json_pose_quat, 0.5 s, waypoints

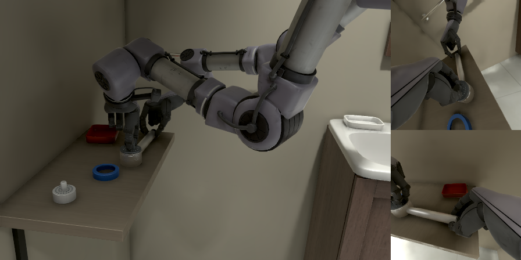R 597 9 19, -26 56 -79, 90 43 1, 15, tips 15 31 124, 22 60 124, 5 62 125, -12 43 55, -28 40 51. L 518 164 54, 0 1 -100, -64 76 1, 11, tips 14 -34 123, 22 -61 126, 5 -61 125, -11 -40 61, -27 -38 55. Base. Camera -114 748 415, 56 -75 -35, -79 -61 4
{"right": {"position": [0.597, 0.009, 0.019], "rotation": [0.274, -0.505, -0.799, -0.177], "gripper": 0.015, "thumb": [0.015, 0.031, 0.124], "index": [0.022, 0.060, 0.124], "middle": [0.005, 0.062, 0.125], "ring": [-0.012, 0.043, 0.055], "little": [-0.028, 0.040, 0.051]}, "left": {"position": [0.518, 0.164, 0.054], "rotation": [0.001, 0.343, -0.939, -0.004], "gripper": 0.011, "thumb": [0.014, -0.034, 0.123], "index": [0.022, -0.061, 0.126], "middle": [0.005, -0.061, 0.125], "ring": [-0.011, -0.040, 0.061], "little": [-0.027, -0.038, 0.055]}, "base": [0.000, 0.000, 0.000]}

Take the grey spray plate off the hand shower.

{"right": {"position": [0.593, 0.010, 0.016], "rotation": [0.276, -0.505, -0.799, -0.174], "gripper": 0.000, "thumb": [0.020, 0.062, 0.110], "index": [0.021, 0.043, 0.117], "middle": [0.005, 0.050, 0.121], "little": [-0.027, 0.039, 0.051]}, "left": {"position": [0.517, 0.164, 0.078], "rotation": [0.001, 0.343, -0.939, -0.005], "gripper": 0.000, "thumb": [0.019, -0.064, 0.110], "index": [0.020, -0.042, 0.117], "middle": [0.005, -0.044, 0.118], "ring": [-0.012, -0.042, 0.056], "little": [-0.027, -0.039, 0.052]}}
